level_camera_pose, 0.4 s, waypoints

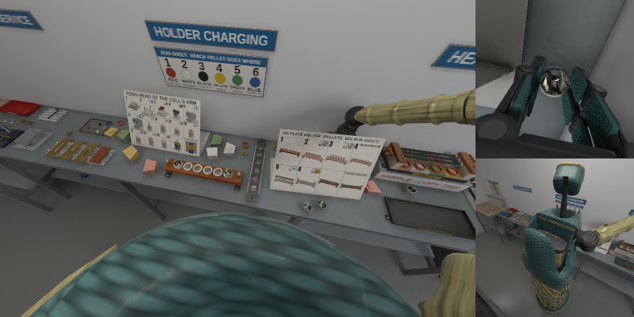R 509 730 578, 1 100 -1, 20 1 98, 33. Base. Camera 1635, 0 81 58, 100 0 0
R627682395501600499520501598033 B500500500

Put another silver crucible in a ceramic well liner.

R614669395501600498520501598030
